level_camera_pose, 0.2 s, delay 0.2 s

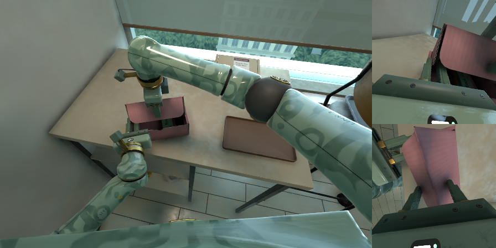R -99 429 378, -2 99 13, -14 -13 98, 65. L -193 486 353, -21 13 97, 97 -5 22, 13. Base. Camera 583, 0 82 57, 100 0 0
R475607344498599513486487598065 L452621338479513597597495522013 B500500500

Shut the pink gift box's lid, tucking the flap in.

R475608345498599514486486598063 L453621330479512597597495522013
